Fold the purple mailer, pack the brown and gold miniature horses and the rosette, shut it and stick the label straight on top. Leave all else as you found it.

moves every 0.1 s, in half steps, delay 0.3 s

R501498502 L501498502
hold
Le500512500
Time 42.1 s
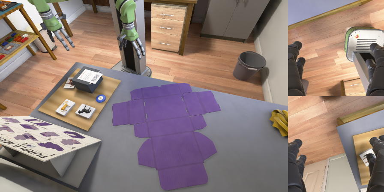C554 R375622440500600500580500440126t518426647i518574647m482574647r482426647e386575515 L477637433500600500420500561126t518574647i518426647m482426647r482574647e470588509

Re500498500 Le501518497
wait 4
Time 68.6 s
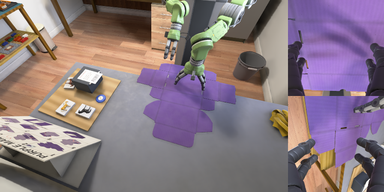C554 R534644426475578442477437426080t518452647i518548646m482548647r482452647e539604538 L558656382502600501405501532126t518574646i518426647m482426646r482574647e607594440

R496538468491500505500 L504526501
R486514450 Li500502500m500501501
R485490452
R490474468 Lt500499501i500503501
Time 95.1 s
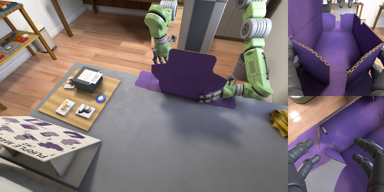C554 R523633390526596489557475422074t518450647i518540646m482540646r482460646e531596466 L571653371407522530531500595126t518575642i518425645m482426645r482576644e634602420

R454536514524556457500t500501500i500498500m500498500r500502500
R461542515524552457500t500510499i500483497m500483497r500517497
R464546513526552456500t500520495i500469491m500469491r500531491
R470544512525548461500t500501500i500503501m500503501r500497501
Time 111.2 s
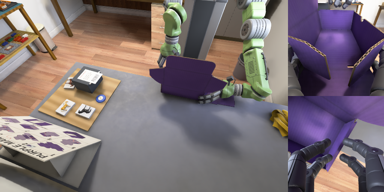C554 R526635388496598482405490470021t518484646i518521646m482514646r482485647e539591475 L571654372407522531531500595126t518582642i518419642m482418642r482582641e634603421

R506504498506418513500t500504500m500495500r500505500
R504506499506426513500t500504500m500495500r500506500
R503514501504452507500t500504500r500504500
R501520502503480503500t500504500 Lt501498501i500502502
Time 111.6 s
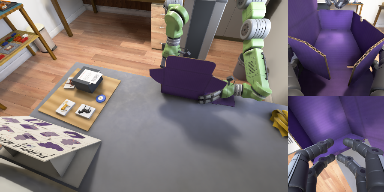C554 R528635387496599485442486420016t518490646i518521646m482508647r482491647e539592471 L571654372407522531531500595126t518582642i518419642m482418642r482582642e634603421

R499524503t500505498i500490498m500489495r500511495
R499530503t500513493i500477492m500476487r500523488 Li500503502
R499536503t500520488i500467484m500465477r500533479
R499540504t500518488i500472483m500464474r500534476 Lr500500499
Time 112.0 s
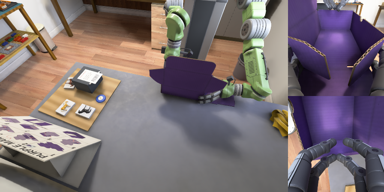C554 R528638387495599487468486406010t518495646i518521646m482507648r482495647e539593470 L571654372407522531531500595126t519582642i518417642m482418642r482582642e634603421

R498540507t500512493i500481490m500472483r500526484 Lt499499500r500501499
Rt500505497i500491496m500482491r500516492 Lt499500500
R498538507t500498500i500501500m500491497r500506498 Li500503501
Rt500495501i500506501m500496499r500501500 Lt500501500
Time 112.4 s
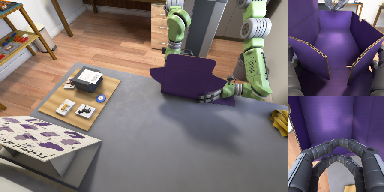C554 R528639386493599486469484406000t518500643i518510644m482506645r482497645e540594469 L572654373407522530531500595126t519581643i518418642m482418642r482581642e634602420

R498534507i500505501m500496500r500500501 Lt500503498i500500499m500497498r500503498
R498520507t500497503i500502503m500505503r500494504 Lt500508495i500493495m500493495r500507495
R498506507502500493500i500501502m500506503r500493503e496506501 Lt500507495i500492493e500498500
R497492505t500500501i500499501r500493503e496502499 Li500493495r500505497
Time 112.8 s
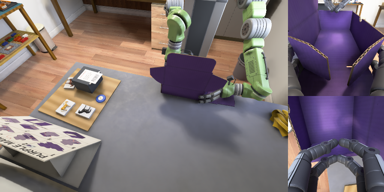C554 R528639386493599486469484406002t518496644i518514644m482507644r482497643e540594470 L572654372407522530531500595126t518582642i518419643m482418642r482582642e634602420

R499482504501494496500t500492500i500498500m500510502r500484503 Li500496498
R504480501502476499500t500490500i500501500m500510501r500483503
R510488499503458503500i500501500m500506500r500491501 L506494505499500498500
R512496498506446505500m500501500r500498500 L531486492497500490500
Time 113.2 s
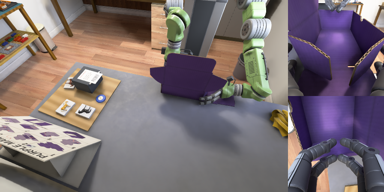C554 R528638386495599487469486406005t518494646i518515646m482512646r482492645e540594470 L571654372407522531531500595126t518589637i518412637m482412637r482588637e634602420

R511500496506440505500r500502500 L557480480495502483500
R513500494505440503500m500498500r500503500 L567474473493502477500
R513502494504440505500m500498500 L565476473491502471500t500496503i500503503m500502502r500496503
R511502494504440505500i500499500r500502500 L562476476487502466500t500491506i500509506m500508505r500490506
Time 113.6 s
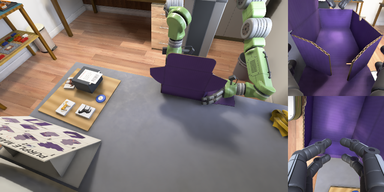C554 R530636386496599489501489401015t518484647i518516646m482519646r482481647e540593468 L575653371409527530531500595126t518589637i518411637m482412637r482589637e635602421

R511502496504440505500 L557476480487500464500t500487508i500514508m500512508r500487508
R511500496506440505500m500499500r500501500 L544478486487500466500t500489506i500514507m500512507r500487507
R511504494506440505500 L531484490491500471500t500491504i500512505m500511505r500489505
R510514493505440503500t500501500r500501500 L515490495495502483500t500494501i500509502m500512502r500489502
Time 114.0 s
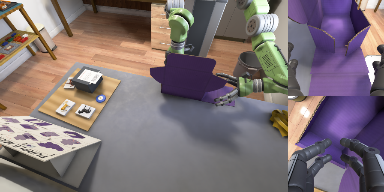C554 R533637384498600491543493410015t518484647i518515646m482517646r482483647e540594465 L590649365417548528532500595126t518583641i518416641m482416640r482583641e639598421

R508526493507440502500m500499500r500501500 L502496499497502490500t500495501i500511501m500511501r500489501
R506540494508442500500 L497500503498500494500t500496500i500512500m500512500r500489500
R505550494510446499500 L495500504498500494500t500495500i500512500m500512500r500489500
R501558497506462498500 L495498504498500494500t500490500i500511500m500512500r500490500
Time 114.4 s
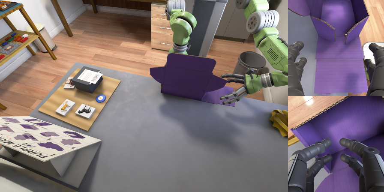C554 R535639383498600494578498437014t518485647i518515646m482516646r482484647e541594462 L596646362426563525532500595124t518571647i518431647m482432647r482568647e639595423

R502558499502480499500 Lt500490500i500512500m500512500r500489500
R501548502500492500500 L497498505499500496500t500491500i500512500m500512500r500489500
R501534502 L497498505498500494500t500492500i500511500m500512500r500489500
R501524502 L497498503498500494500t500491500i500512500m500512500r500489500
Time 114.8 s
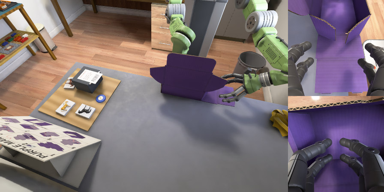C554 R536650381500600500594500466014t518485647i518515646m482515646r482485647e541597458 L595647362429566524532500595099t518561647i518446647m482446647r482554647e638595424

R499520503 L497496503496500495500t500491500i500512500m500511500r500489500
R499518503 L497496503t500490500i500505500m500505500r500495500
R499520503 L497498503499500496500t500490500i500504500m500504500r500495500
R499522503 Lt500490500r500496500
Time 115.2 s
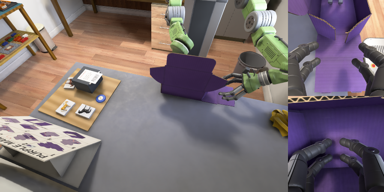C554 R537657381500600500595500468013t518485647i518515646m482515646r482485647e541600458 L594647363431569524532500595073t518550647i518461647m482461647r482541647e637595425

Rt500499500 L496502499t500499499i500505499m500504499r500496499
Lt500491498i500517496m500517496r500483496
Ri500501501m500500501 Lt500495500i500501500m500501500r500499500
Rr500501500 Lt500492499i500505499m500506499r500493499
